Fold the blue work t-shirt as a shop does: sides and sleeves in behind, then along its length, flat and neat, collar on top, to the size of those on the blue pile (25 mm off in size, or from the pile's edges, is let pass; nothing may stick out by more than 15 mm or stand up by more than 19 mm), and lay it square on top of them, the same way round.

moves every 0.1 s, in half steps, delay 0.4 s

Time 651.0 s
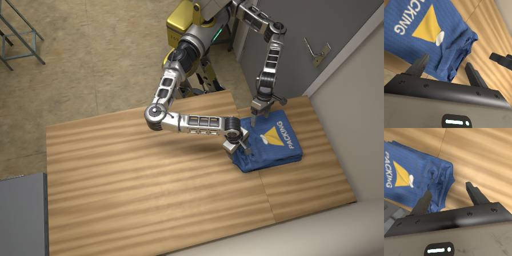C567 R558760333530594486434510426083e471714353 L586760369505589455426473438088e601719465

L500500500
R500500500
hold
R500500500500502500503
R500500500500502500503
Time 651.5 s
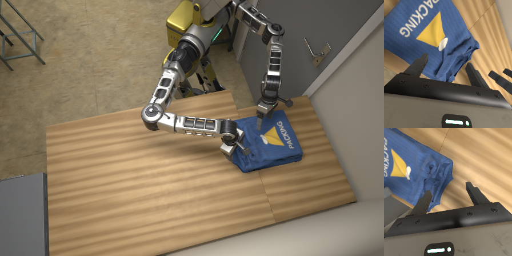C567 R555760333531595490443510418083e468715353 L590760367507590457433472431091e599719462

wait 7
R503500501 L501500502 B500500498
R503500501500498500500 L503500503 B500500496
R505500502 L503500503 B500500494
R508500503 L504500505500498500500 B500500493
R511500504500498500500 L508500508 B501500491
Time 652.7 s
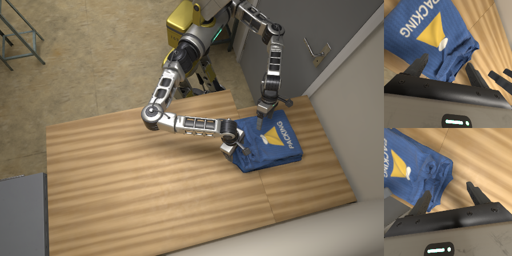C567 R555760333531595490442510419086e468715353 L590760367507590457433472431091e599719462

R513500505500496500500 L512500508500496500500 B501500489
R518500505500496500500 L513500510 B501500487
R520500506500496500500e518484496 L514500511500496500500 B500500486
R523500507500496500500 L517500514500494500500 B500500485
R526498508500494500500 L520500515500494500500 B501500483
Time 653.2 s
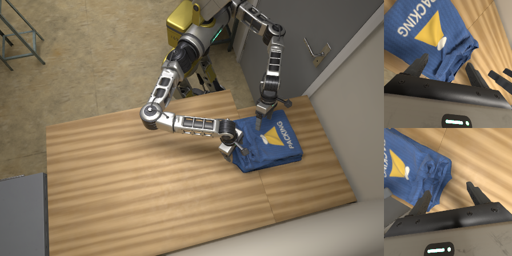C567 R553760333531595490441510420086e466715354 L589760367507590456432472432091e600719461

R528500510500494500500 L523500518500494500500 B501500482
R531500511500494500500 L523502518500494500500 B501500481
R534500513500494500500 L527500521500492500500 B501500480
R536500513500492500500 L527500521502492499500 B501500478
R538500512500492500500 L529500522502492499500 B501500478
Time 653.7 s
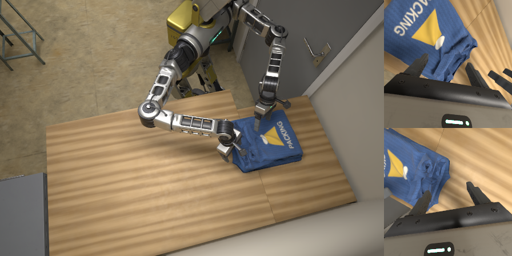C567 R551760332530595489441510420086e464711355 L587760365506590456431472433091e604719459

R541500513499492498500 L530500524500492500500 B501500477
R543500514500492500500 L533500525500492500500 B501500477
R543500514500490500500 L533500525501492502500 B501500476
R544500516500490500500 L533500525501492502500 B501500476
R544500516500490500500 L534500527500490500500 B501500476
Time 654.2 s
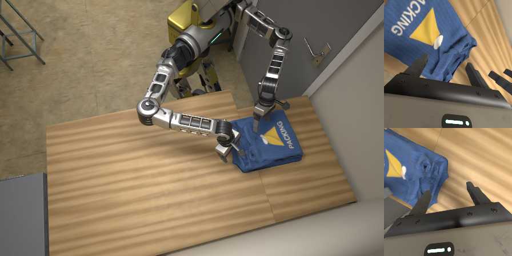C567 R550760332530595489440510421086e464709356 L586760365506590457431473433091e607719456

R546498515500490500500 L536500528500490500500 B501500476
R546500515500492500500 L535500526500490500500e525490526 B501500476
R548500514499492498500 L535500526500490500500e525494528 B501500477
R548500514499490498500 L534500527500492500500e525500528 B501500477
R545500513500490500500 L534502527500492500500 B501500477
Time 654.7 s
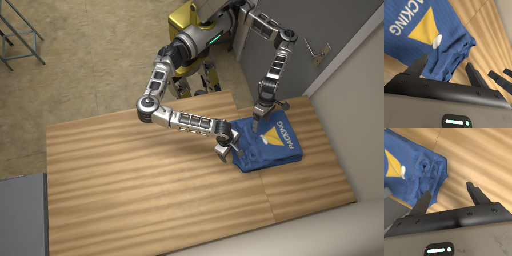C567 R549760332530595489439510421086e463706358 L586760364505590456430472434091e614719453

R543500514500490500500 L533502525502490499500 B501500478
R541500515500492500500 L533500525502490499500 B501500480
R541500515500492500500 L533500525500492500500 B501500481
R541500513500492500500 L532500523500492500500 B501500482
R538500512500492500500 L528500520500492500500 B501500483
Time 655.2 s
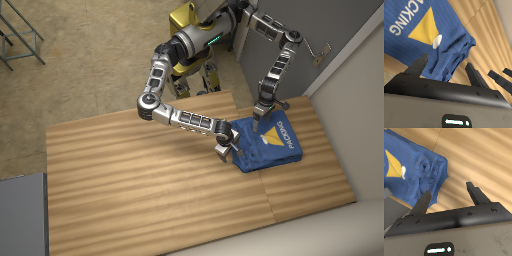C567 R549760331530595489439510421086e464705360 L586760364505590456430472434091e618719451

R535500511500492500500 L526500519500494500500 B501500484
R533500510499494498500 L526500519500494500500 B500500485
R531500511499494498500 L523500518500494500500 B500500487
R528500510500494500500 L521500517500494500500 B500500489
R526500508500494500500 L520500515500494500500 B501500491
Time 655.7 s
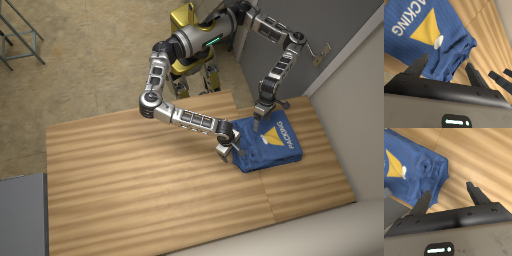C567 R551760332530595489440510421086e466705362 L587760365506590456431472433091e623719449

R523500507 L518500512 B501500493
R519498505500498500500 L515500509502496499500 B500500494
R515500504500496500500e516492502 L510500509 B500500496
R510500502 L508500508500498500500
R511500504500498500500 L509500507500498500500 B501500498
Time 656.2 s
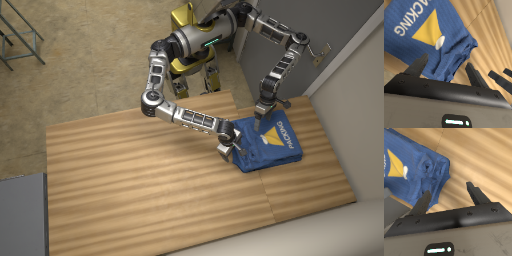C567 R552760333531595489441510420086e468705363 L588760366506590456432472433091e626719450

R510500509500498500500 L508500509500496500500 B502500496
R507500512500498500500 L504500514 B504500493
R506500515500498500500 L504500518500498500500 B506500489
R508500518500496500500 L503500523500498500500 B508500486
R510500522500496500500 L506500528500496500500 B510500483
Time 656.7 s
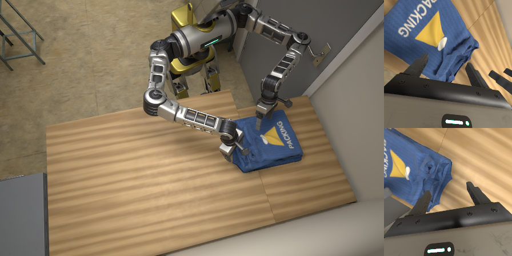C567 R554760333531595490442510419086e470704364 L590760367507590457432472432091e627719450

R513500525500496500500 L507500532500494500500 B511499481
R517500530500494500500 L511502535501494502500 B512499479
R520500531500492500500 L512500538501494502500e520494531 B512500479
R527500532500492500500 L516500541500492500500 B512500479
R529500531500492500500 L518500542500492500500 B512500479
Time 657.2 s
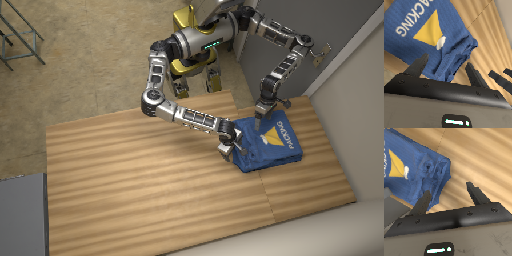C567 R552760333531595489441510420086e467703363 L588760366506590456431472433091e630719446

R525502528500492500500 L517502538502492499500 B511500481
R526500526500492500500 L517500534502492499500 B510500483
R526500524500494500500 L518500531500494500500 B508500486
R524500520500494500500 L518500527500494500500 B506500489
R522500515500494500500 L516500521500494500500 B504500493
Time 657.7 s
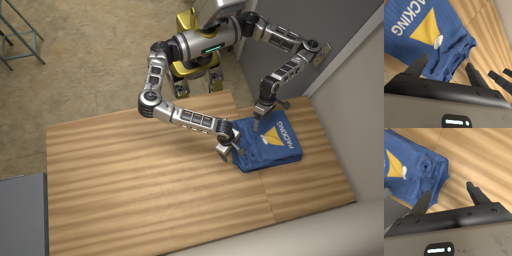C567 R550760332530595488440510421086e465702360 L587760365505590456431472434091e637719437

R517500508 L513500514500496500500 B502500496
R513500505502498499500 L510500509
R512500503500496500500 L509500507500498500500
R510500502 L506500504
L503500503500498500500
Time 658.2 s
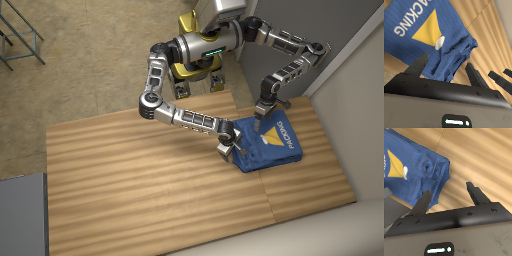C567 R552760332531595489441510420086e466701359 L588760366506590456432472433091e640719436

hold
R500498500
hold
hold
R509502507500492500500 L511500500502494505500
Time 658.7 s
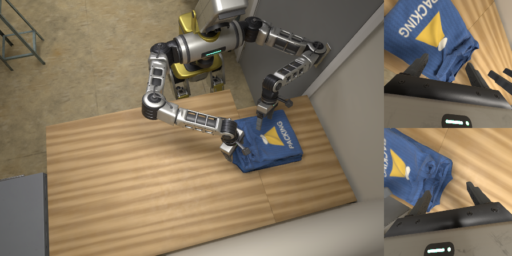C567 R555760333531595489442510419086e469702359 L590761367507590456433472432091e641719437

R519504514498484501500 L524502500506486513503
R526504519498480501500 L533504501507480516500
R527504523497480499504 L535504500509478516503
R530508524497478499500 L537504499510478518500
R533508525497474499500 L539506498511476519503
R535508526497472499500 L543508499512474519500
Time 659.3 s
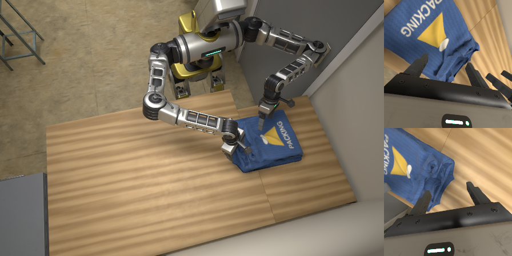C567 R557761334531595491447509416086e470702359 L593761367505591459438470428095e642719439

R537508525497474499503 L541508499514472518503
R540510526497474499500 L541510499513472516500
R541510528497474499500 L539510498513474516500
R540510526497474497500 L534512498513474516500
R539510524497476497503 L532512499513474514503
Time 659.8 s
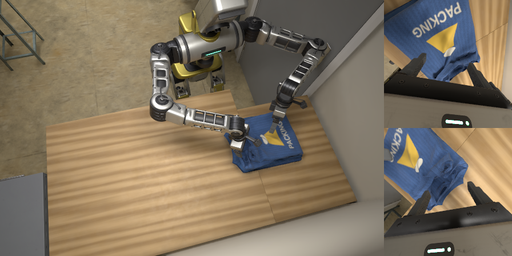C567 R565762341533594496468507406090e476704358 L603762367497595468461469413101e644721444

R541510524497478497500 L530512498514476511500
R542512525497478499500 L525514498513478510500
R538512523497480499500 L523516499513480510500
R536512522497482497500 L522518499513480510503
R535512520497482497500 L519518498512482508500
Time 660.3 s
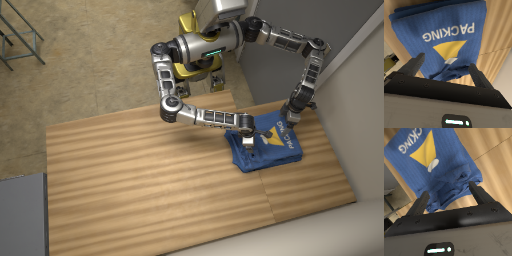C567 R577765349535594502494504400096e488709359 L614765367489597480491479403107e645723445

R534512518497484499503 L516516497511484506500
R531512515499488498500 L514516498509486505500
R528512514499488498500 L513518499508488503500
R525510513499490498500 L509516500508488503500
R523508512499492498500 L506514499506490504500
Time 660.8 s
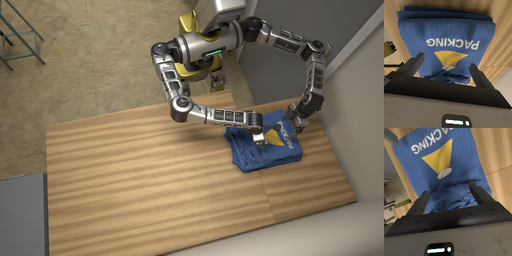C567 R586768354536593505511502401096e495712361 L619769366483598488510490401110e644724443

R520508511499494498500 L504512498505494502500
R517508508499494498500 L504510498504494500500
L502506499
hold
hold
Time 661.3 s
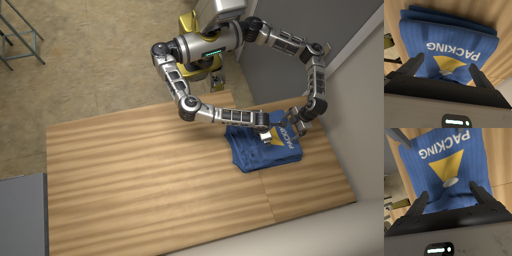C567 R594771358536593509521501402099e503715363 L622774366480598494521498402110e643726441

R507504501 L507504501
R515508500498500501500 L515506504
R520512502 L521510508501500497500
R520514500 L523512507
R518516501 L520516506
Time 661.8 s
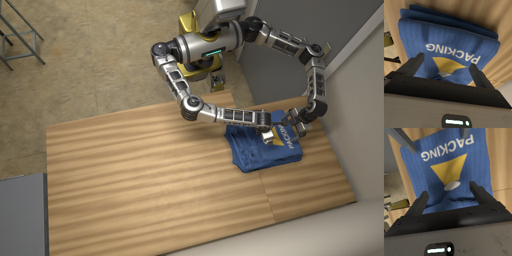C567 R596772359537593509524500403099e505716364 L623775366480598495524500403110e643726440

R518516501 L518518505499500498500
R513514501 L512520503
R504514500 L505522502501500497500
R502514499 L502524499
R500512500 L500524500
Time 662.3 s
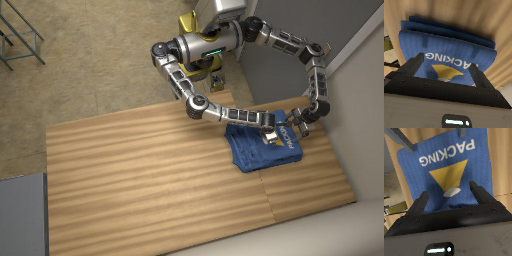C567 R602776360536593509524500403099e511719368 L629779368482598495524500403110e643727442

R500510500 L500524500
R500508500 L500524500
R500508500 L500522500
R500506500 L500518500
R500504500 L500510500
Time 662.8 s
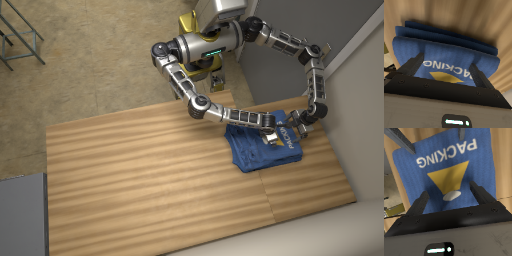C567 R603780360536593509524500403099e512721368 L630785368483598496524500403110e643729442

hold
hold
hold
L500502500
L500504500
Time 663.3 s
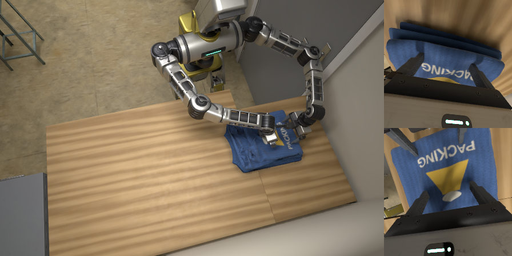C567 R603781360536593508524500403099e512722368 L630789368483598496524500403110e643731442

L500506500
L500506500
hold
L500504500
L500506500
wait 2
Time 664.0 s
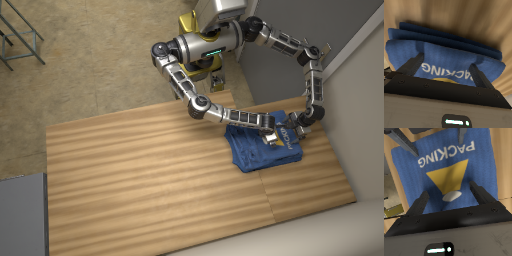C567 R603781360536593508524500403099e512722368 L629790368483598496524500403110e643731442

hold
R499506498
R499512498 L500506500
R497516499 L500508500
R497518499
R495518498
R495518498
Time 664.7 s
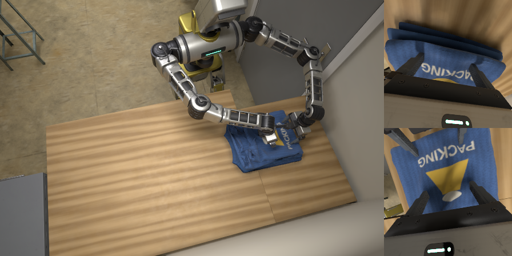C567 R602782360536593508524500403099e512722368 L629790368483598496524500403110e643731442

R493514499 L501508502
R490510498
R489506496
R487504495501500502503
R481502495
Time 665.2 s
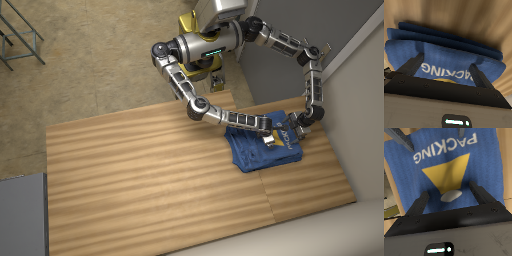C567 R601786359536593508524500403099e511724368 L629790368483598496524500403110e643732442

R476500495499500503500
R473500492499500503500
R470502491500500504500
R470502491500500504500 L500510500
R470500491500500504504
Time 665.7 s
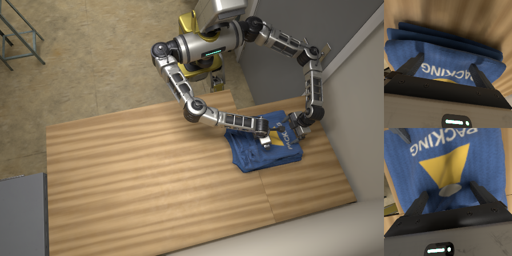C567 R596787358535593508524500403102e507724365 L629790368483598496524500403110e643732442

R470500491500500504500e481486491 L501508502e500502500
R473502492500500504500
R473502494500500504500
R475500493500500504500
R475500493500500504500
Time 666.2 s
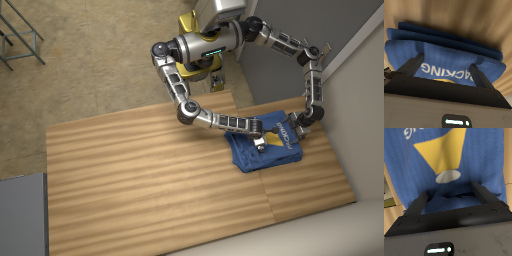C567 R588788356532594508523500403106e500722362 L629790368483598496524500403110e643732442

R475502493500500504503
R478502494500500504500
R480502494
R480502494499500503500
R482502495499500503500
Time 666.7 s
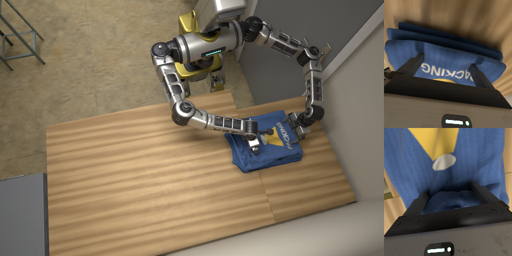C567 R581788354529595507523500403108e496720360 L629790368483598496524500403110e643732442

R485500496500500504500
R487500495
R492502497
hold
L503510501
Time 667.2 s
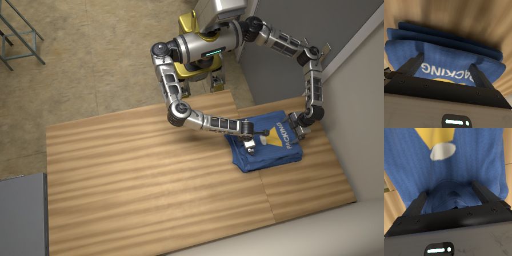C567 R576788353526596506523500403109e492719359 L629790368483598496524500403110e643732442

hold
hold
hold
hold
R500500500498500501500
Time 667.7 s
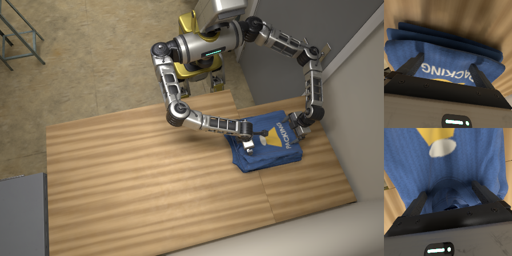C567 R574788353525596506524500403109e491719359 L629790368483598496524500403110e643732442

hold
R499500498
R494502496501500502500
R487502495
R482502495499500503500
R482502495500500504500
R481502495500500504500
R478504494500500504500
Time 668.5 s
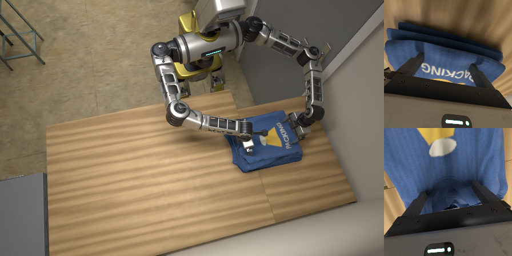C567 R574788353525597506524500403109e490718359 L629790368483598496524500403110e643732442

R476504495
R476502495499500503500
R475502493498500505500
R473504492
R471504493499500503500
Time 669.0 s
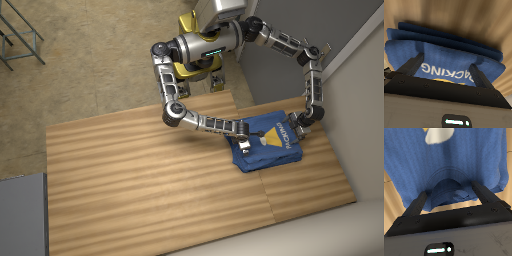C567 R568788351522597505524500403109e486717358 L629790368483598496524500403110e643732442

R468502492499500503500
R467502490500500504500
R467502490
R468504492
R471502493501500502500
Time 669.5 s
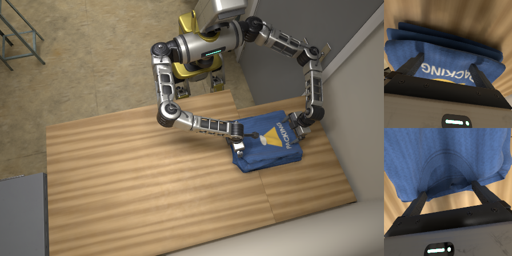C567 R560789350519598504524499403109e480716357 L629790368483598496524500403110e643732442

R476500495
R479494496
R483480496501500497500
R487462495501500493500
R489452496501500493500e471476504
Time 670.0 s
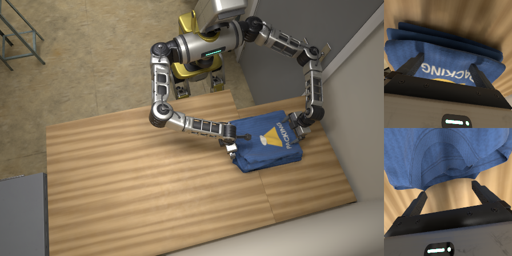C567 R551789348517598504524500403109e473716356 L629790368483598496524500403110e643732442

R494452496501500493500e476478504
R499456498501500493500e482482504
R504462500504500494500
R507464501502500495500
R510468502502500495500
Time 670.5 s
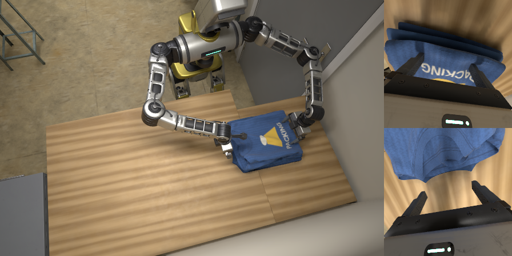C567 R547780347521598505524499403109e465711357 L629790368483598496524500403110e643732442

R512470503502500495500
R516472502
R517476504501500497500
R514480503501500497500
hold
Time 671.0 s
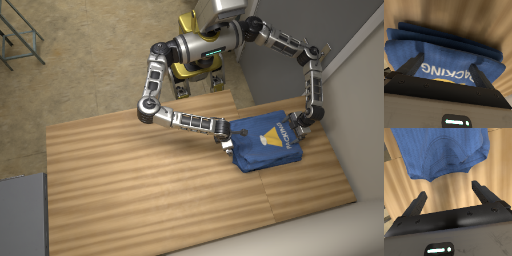C567 R548770347527596506524500403109e463708358 L629790368483598496524500403110e643731442

hold
hold
hold
hold
R502502499
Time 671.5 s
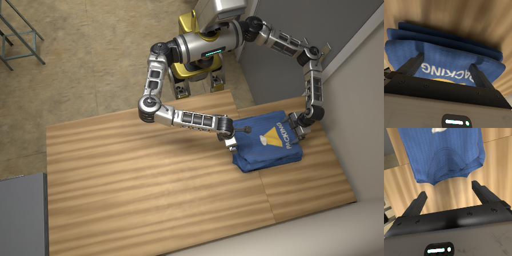C567 R551765348529595507524500403109e465707358 L629790368483598496524500403110e643731442

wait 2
R514496498501500497500
R530490500
R544486500501500497500
R550482500500500496497
R554480498500500496500
R558478499500500496496
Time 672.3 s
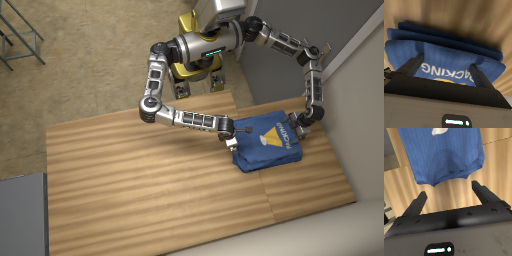C567 R553764347531595507524500403109e466707358 L629790368483598496524500403110e643731442

R564476501502500495500
R565476500502500495500
R563476499500500496500
R561476500500500496497
R556478499501502493500
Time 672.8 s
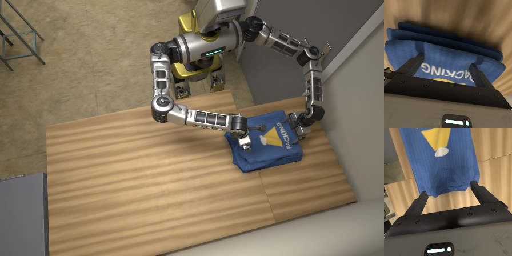C567 R568759348534594508524500403104e477706358 L629790368483598496524500403110e643731442

R550482500
R543484499500500496500
R537486499
R522494499
hold
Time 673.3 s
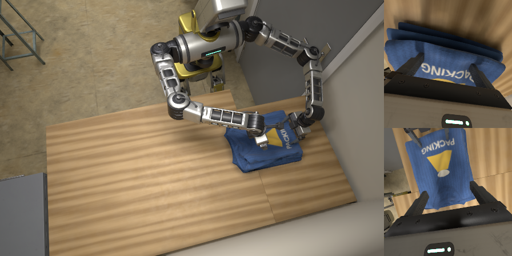C567 R585752348538592509523500403101e495706362 L629790368483598496524500403110e643731442

hold
hold
R493516490500500500489
R488532481499500503475
R483542475500500504500
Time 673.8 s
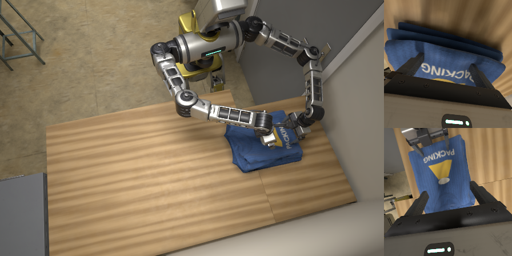C567 R590750348539591510524500403101e499706363 L629790368483598496524500403110e643731442

R481544476500500504486
R481548476499500507500
R481550476499500507488
R483552475499500507500
R483550475499500507493
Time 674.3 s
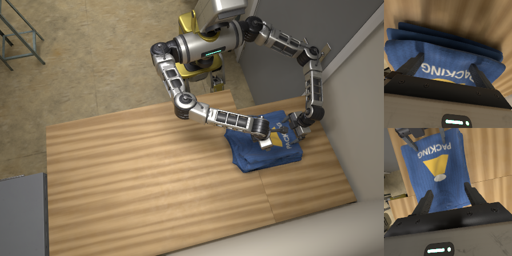C567 R586758343537592509524500403061e498710362 L629790368483598496524500403110e643731442

R488546481499500507500
R491544484497500508496
R494540487497500508500
R495536489497500508500
R496532491499500507500
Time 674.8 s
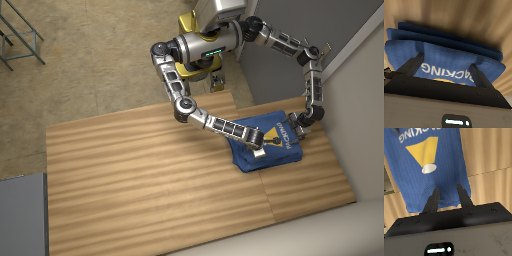C567 R582770338532594508524500403042e498715361 L629790368483598496524500403110e643731442

R499530494499500507500
R500528496
R499526498498500501497 L501510502
R499526498500500500500
R502524499
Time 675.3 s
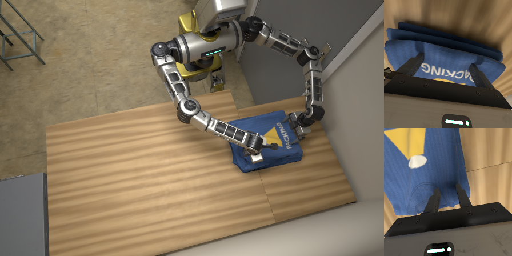C567 R580780335525597506524500403038e501719363 L629790368483598496524500403110e643731442

R503522501
R500516500
R500510500
hold
R502504499
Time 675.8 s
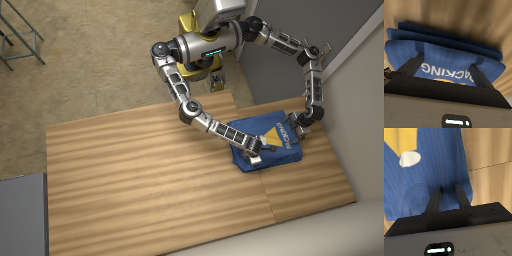C567 R580787334524597506524500403036e503723363 L629790368483598496524500403110e643731442

hold
hold
R505502502
R510502502501500497500
R514502503
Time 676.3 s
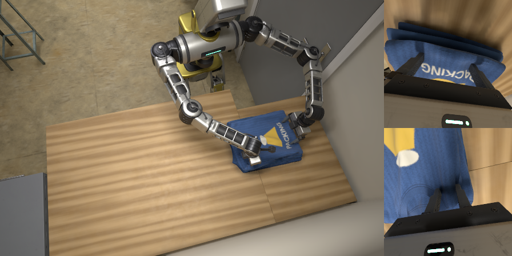C567 R580788334524597506524500403036e503724363 L629790368483598496524500403110e643731442

R514502503501500497500
R518502505501500497500
R519502505501500497500
R521500504501500497500
R519500503500502496500
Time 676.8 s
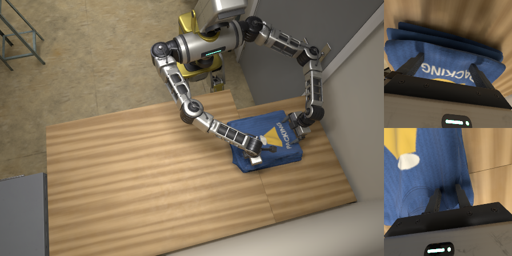C567 R582788335525597506524500403036e505724364 L629790368483598496524500403110e643731442

R517500504
R517502504501500497500
R515502504
R512502501501500497500
R506500499
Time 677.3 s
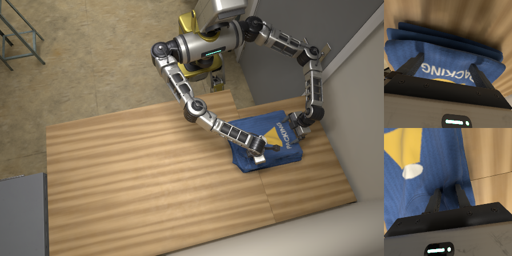C567 R587788336528596507523500403035e509726366 L629790368483598496524500403110e643731442

hold
hold
hold
R504502500
R509502500
R510504502501498497500
